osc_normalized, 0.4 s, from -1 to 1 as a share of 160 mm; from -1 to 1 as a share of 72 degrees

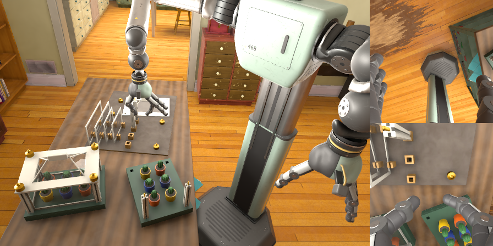R 435 -326 192, 0 2 -100, -76 65 1, 32, tips 0 -26 145, 23 103 129, 0 24 147, -23 103 129. L 448 382 378, -1 0 -100, 40 -92 0, 126, tips 0 76 145, 23 -74 147, 0 -74 147, -23 -74 147. Base. Camera 931 440 847, -56 -56 -61, -74 67 6

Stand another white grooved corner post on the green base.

[-0.093, -0.495, -0.026, -0.005, -0.003, -0.043, 0.50, 0.000, 0.000, 0.000, 0.000, 0.000, 0.000, 0.000, 0.000, 0.000, 0.000, 0.000, 0.000, -0.001, -0.002, 0.001, 0.000, 0.000, 0.000, -1.00, 0.000, 0.000, 0.000, 0.000, 0.000, 0.000, 0.000, 0.000, 0.000, 0.000, 0.000, 0.000, 0.000, 0.000, 0.000]
